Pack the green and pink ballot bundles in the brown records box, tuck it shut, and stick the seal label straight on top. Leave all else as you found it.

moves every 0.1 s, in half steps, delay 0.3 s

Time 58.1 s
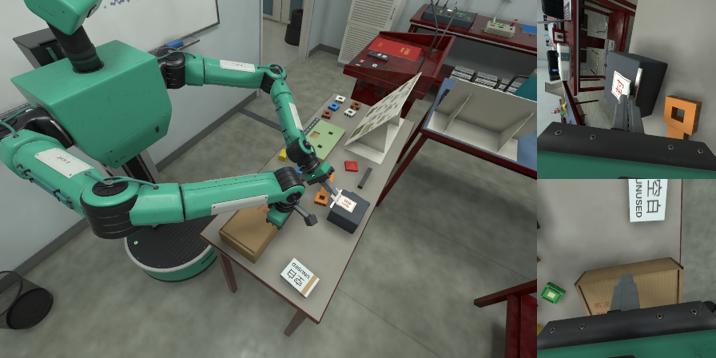C551 R514674340500600500444500417000e427604312 L569683377568556452454583532000e507634491

L517452485
L512448488
L501450493
L486452493499500498500
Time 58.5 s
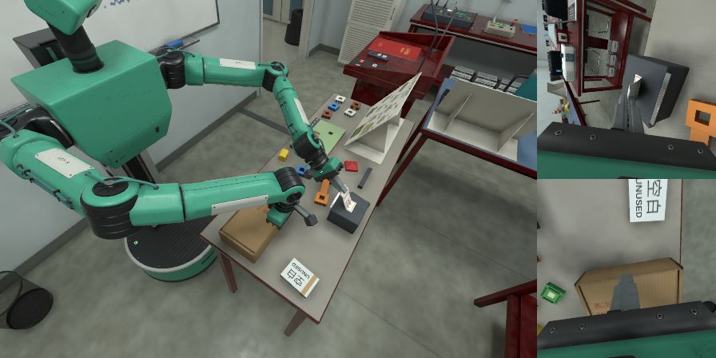C551 R514674340500600500444500417000e427604312 L574673373567556452454583532000e509630488

L455456488498500496500
L423464481497500495500
L406466478497498493500e501496497
L400466476495498494500e503492492
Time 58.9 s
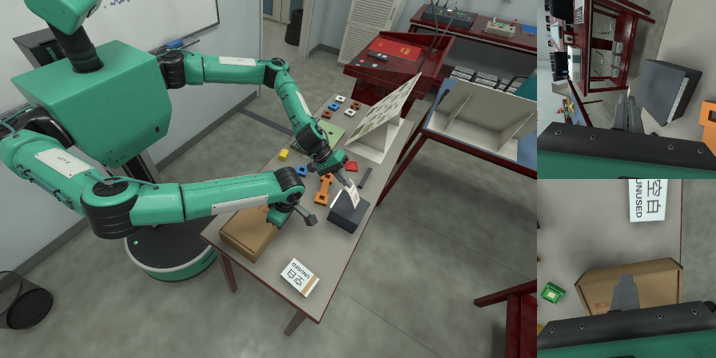C551 R514674340500600500444500417000e427604312 L573662371568555452454583532000e510625487

L398466475495500494500
R498498501 L396472476497500495500
R500484500 L395488474496500495500
R497468499 L394504472495500494500
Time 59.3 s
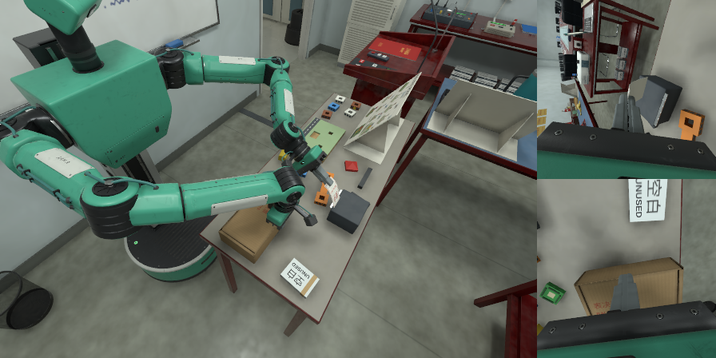C551 R514674340500600500444500417000e427604312 L552654366571551451458586529000e510624486

R497450499e497466504 L398520475497500493500
R497448499e498466505 L400534476497500493500
R498492501 L403544477495500494500
R498546501 L405550476496500495500
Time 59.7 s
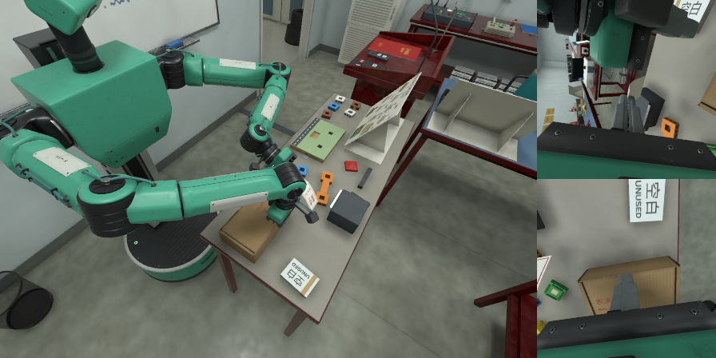C551 R514669340500600500444500417000e426602312 L529652361573546449462589526000e511627480

R498558501 L410548478496498495500e490542436
R497540499 L416542480497498495500
R496518500 L433532485497500495500
L454522491
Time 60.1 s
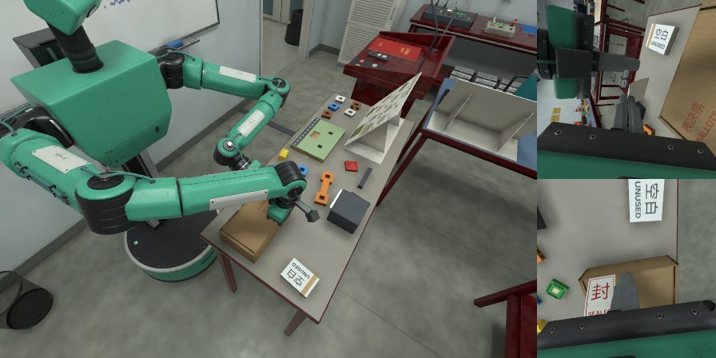C551 R515671340500600500444500417000e427600312 L508662355575541448466591523000e510636468

L479512497
L493504499
hold
R498500501
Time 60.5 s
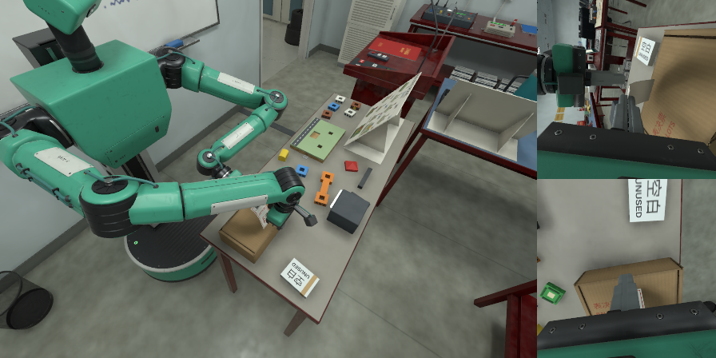C551 R514674340500600500444500417000e427603312 L495668352576538448469593521000e507643457

L498504501
L497516499
R496502502 L495528498
R485504509 L488534503
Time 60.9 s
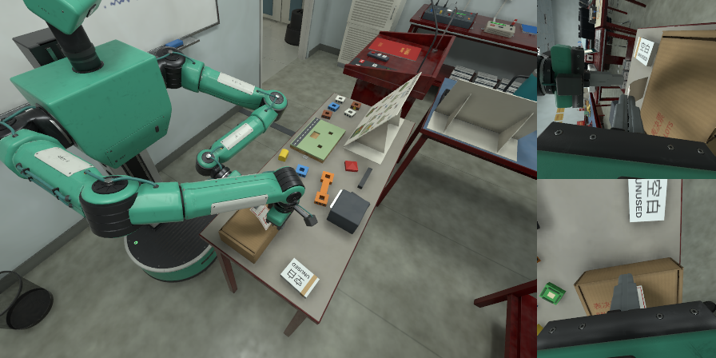C551 R514674340500600500444500417000e427603312 L495668352576538448469592522000e507643456

R471508518 L481534511
R454516530 L475532514e494518501
R446524536500502500500 L474532516e496514500
R456532529 L474534516
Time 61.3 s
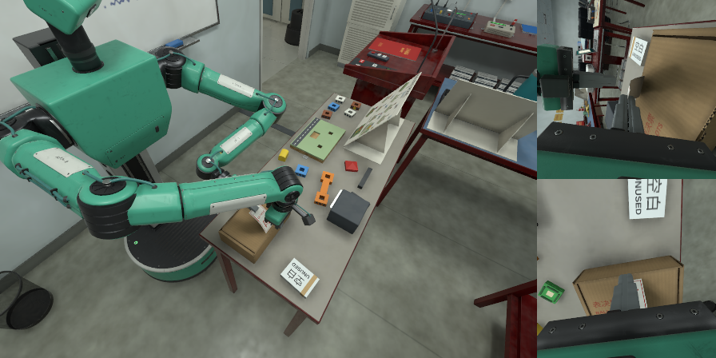C551 R512675341500600500444500417000e426602311 L494675353576538448469592522000e506646456

R473538517 L478532515
R485540509 L484530512
R493536503 L486528509
R496530502 L491518504
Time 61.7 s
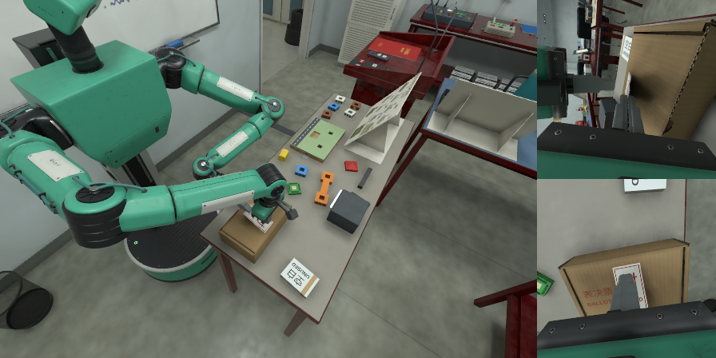C551 R503681347500600500443500418000e423602307 L489682356576538448469592522000e505651457

R499524503
R498516501
R498512501
hold
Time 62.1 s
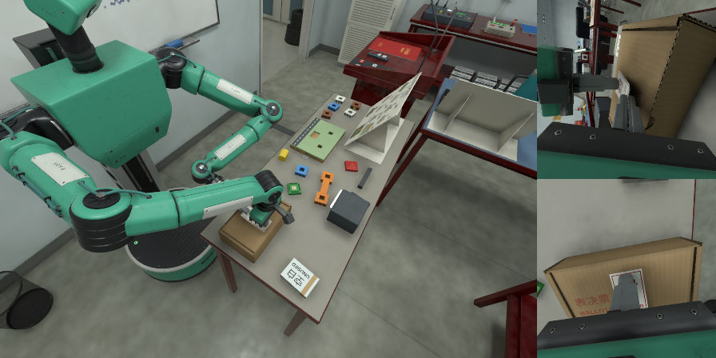C551 R502688348500600500443500418000e423605306 L487686357576538448469593521000e503654457

hold
hold
L500494500500500500516
R498508501 L502490499
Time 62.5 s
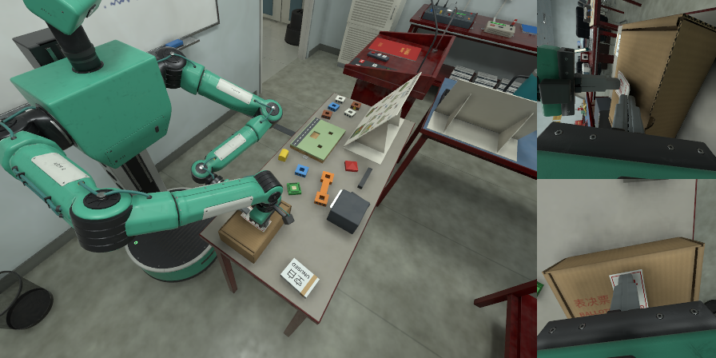C551 R502688348500600500443500418000e423606306 L487686357576538448469593521000e503654457

hold
R498506501 L496496502500500500503
R496498502 L485492509
R494490505 L473486522500500500507
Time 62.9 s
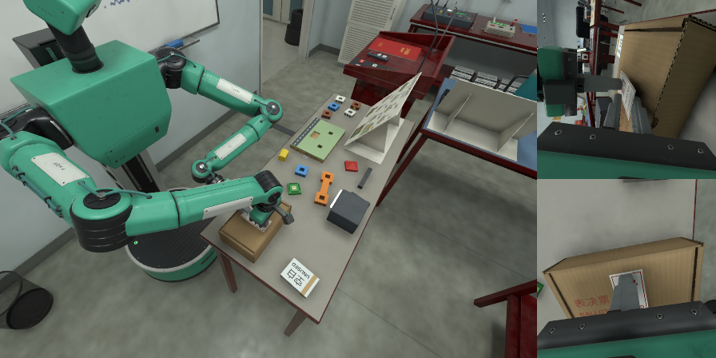C551 R502688348500600500443500418000e423606306 L487685357576538448469593521016e503654457

R485484511 L474480539504500505500e506492517
R476488515 L483474554508500512505e512478536
R480508514 L508476560514500520500e517466560
R490524507 L533480562519500526504e519452579
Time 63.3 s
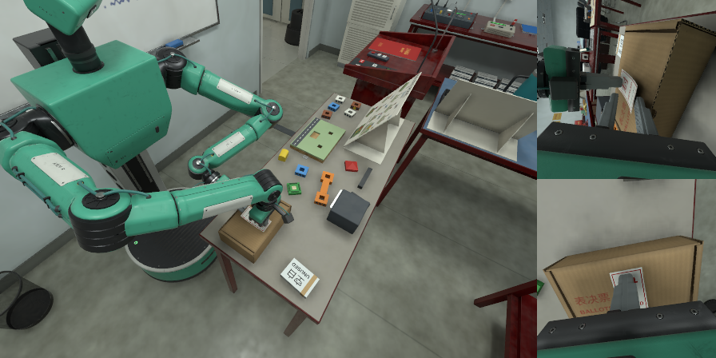C551 R501687349500600500443500418000e423605306 L483683361576539448468592522026e503654457

R496520502 L542484562520500528500
L540482563520500528505
R496498500 L540480563520500528500
R493488503 L540480563520500528504
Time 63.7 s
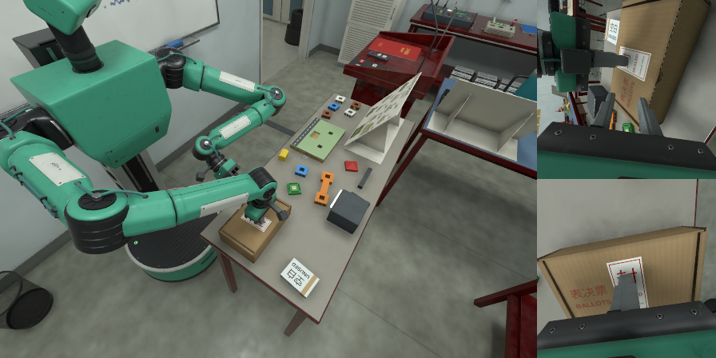C551 R498688351500600500443500418000e422605305 L487677374568557453453582532035e506647470

R483484510 L538480564520500528500
R476490515 L538480564520500528504
R481508511 L535480561519500526500
R487524506 L532480554517500523500e488462554
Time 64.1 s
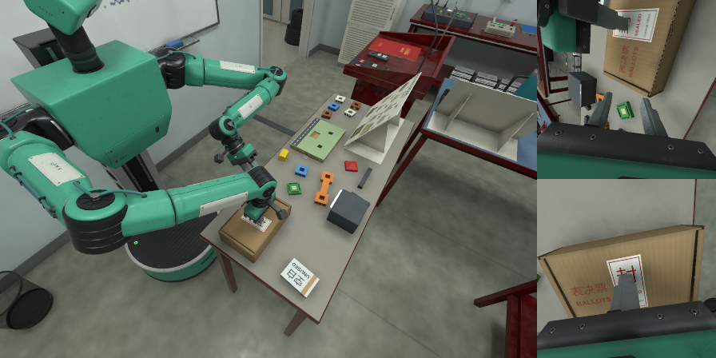C551 R497687352500600500443500418000e422604305 L496673388553576463437565543044e507635489

R495520503 L525486539513500518500e491468537
L514492526509500514500e493480519
R496496502 L507498515505500506500e496496506
R493488503 L502500504503498501503
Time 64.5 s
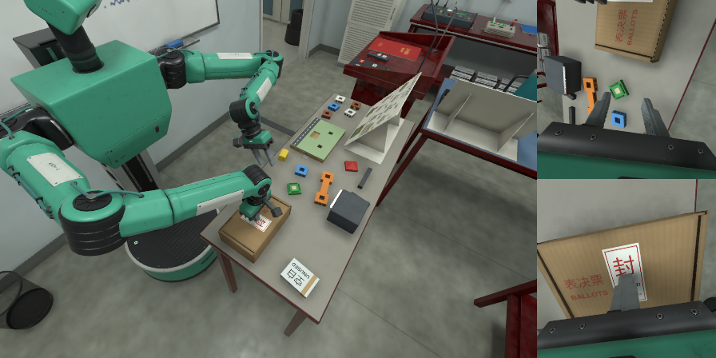C551 R494688354500600500443500418000e421604304 L504668401537589474427545551048e504626504

R483484510
R474490516
R482508513
R490524507
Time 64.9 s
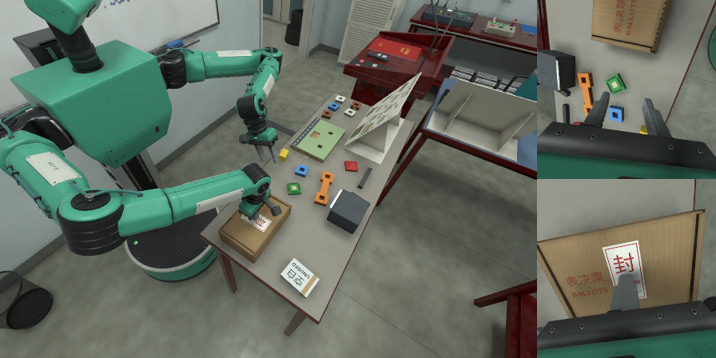C551 R493687354500600500443500418000e421603303 L506667403533592477424540552051e503624507

R495522503
R496508500
R496496500
R492486502
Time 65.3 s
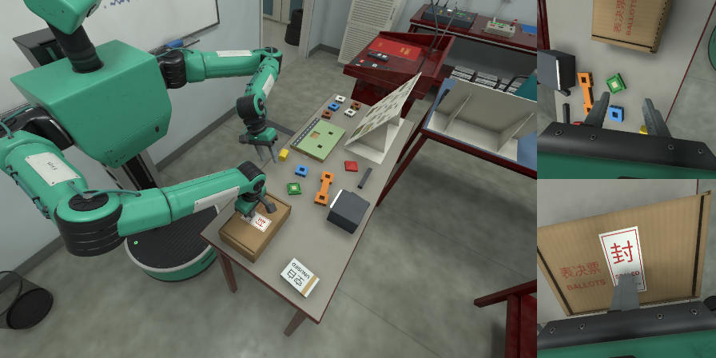C551 R490689357500600500443500418000e420603303 L506667403533592477424540552051e504624507

R484482508
R476490515
R482510513
R489524505
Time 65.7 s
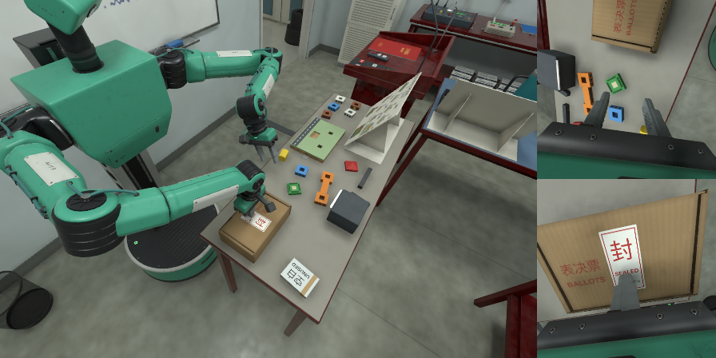C551 R489687357500600500443500418000e420602303 L506667403533592477424540552051e504624507

R495522503
hold
hold
hold
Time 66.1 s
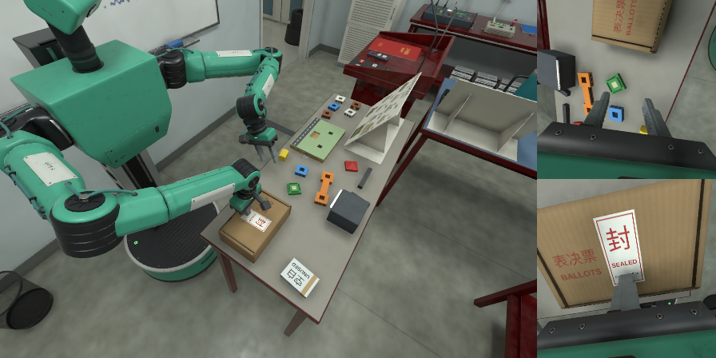C551 R486689359500600500443500418000e420602302 L506667403533592477424540552051e504624507

hold
hold
L501502502
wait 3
R498488501
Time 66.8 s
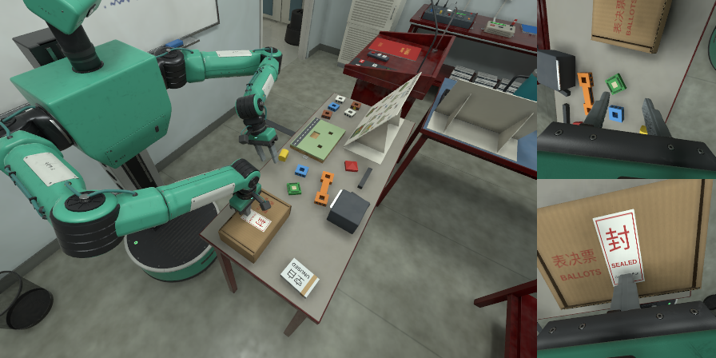C551 R486689359500600500443500418000e420602302 L506667403533591477424540552051e503624507

R496466497500500500514
R494442478
R491430458502500499533
R487432435
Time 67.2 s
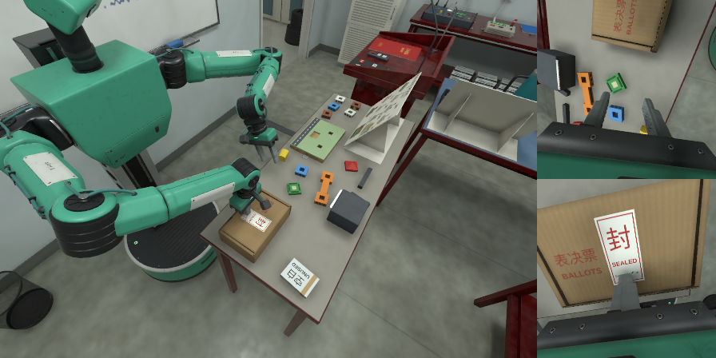C551 R486687359500600500443500418000e420601302 L506668403533592477424540552051e503624507

R484442419501500502526e453466460
R486446418
R487452424500500500510
R489464443
